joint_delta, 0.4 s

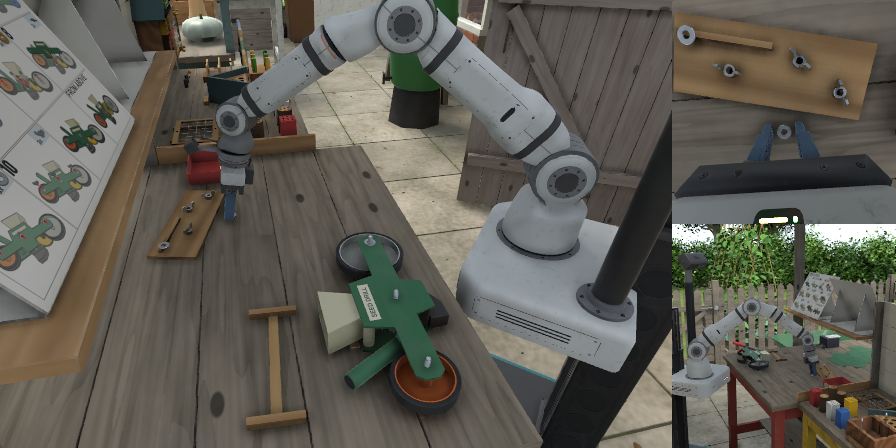R joints -21 46 81 7 43 -26, 685 255 17, 15 14 -98, 67 -74 0, 32. Torso joints 453. Base. Camera 51 865 568, 41 -71 -57, -87 -50 0

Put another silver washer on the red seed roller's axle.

R488540414440633553500 B500500500
